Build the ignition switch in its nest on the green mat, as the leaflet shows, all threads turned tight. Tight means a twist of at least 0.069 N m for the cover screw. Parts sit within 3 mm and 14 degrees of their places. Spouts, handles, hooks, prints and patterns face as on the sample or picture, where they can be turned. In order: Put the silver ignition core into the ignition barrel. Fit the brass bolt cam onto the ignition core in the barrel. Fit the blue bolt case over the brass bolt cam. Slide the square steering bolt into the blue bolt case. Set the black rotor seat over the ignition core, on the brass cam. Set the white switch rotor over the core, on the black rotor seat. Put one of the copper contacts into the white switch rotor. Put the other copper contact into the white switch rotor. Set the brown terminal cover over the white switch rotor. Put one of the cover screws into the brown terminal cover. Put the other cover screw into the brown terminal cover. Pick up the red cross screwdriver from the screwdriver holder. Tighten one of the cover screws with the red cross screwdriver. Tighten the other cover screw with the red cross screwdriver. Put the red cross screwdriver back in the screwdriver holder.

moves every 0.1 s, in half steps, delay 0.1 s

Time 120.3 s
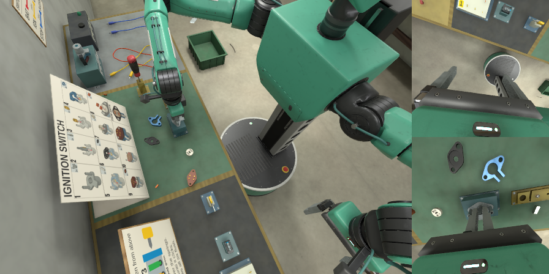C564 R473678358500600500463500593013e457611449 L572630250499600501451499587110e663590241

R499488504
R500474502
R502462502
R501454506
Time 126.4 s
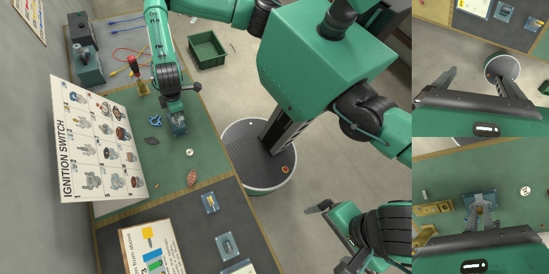C564 R472672358500600500536500407014e457610449 L572630250499600501451499587110e663591241

hold
R499502504500498500500
R500506502500496500500
R500508502
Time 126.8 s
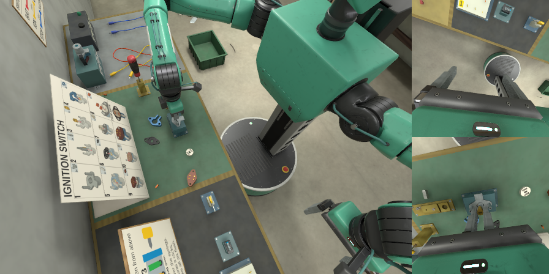C564 R472672358500600500537500407014e457610449 L572630250499600501451499587110e663591241

R502508502
R502508502
R502510502
R502510502
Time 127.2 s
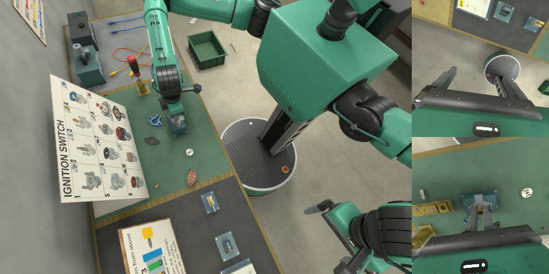C564 R472674358500600500538500408014e457611449 L572630250499600501451499587110e663591241

R502510502
R502508502
R502508502
R500508502
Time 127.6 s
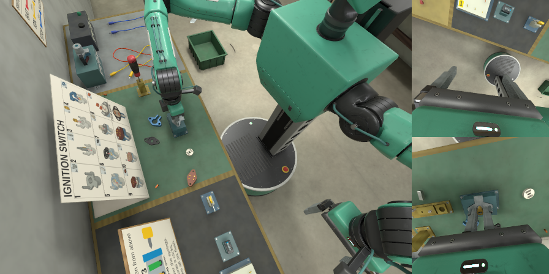C564 R472677358500600500538500408014e457612449 L572630250499600501451499587110e663591241

R500510502
R502510502
R502508502
R502508502
